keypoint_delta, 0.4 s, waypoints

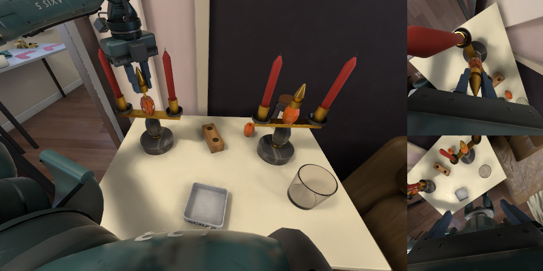R 170 -36 193, 0 100 0, 90 0 -43, 110. L -167 224 419, 1 100 0, 71 -1 71, 25. Base. Head 26 45. Camera 456, 0 70 71, 100 0 0

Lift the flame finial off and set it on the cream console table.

R500500500 L513460460494500492507499507 B500500500
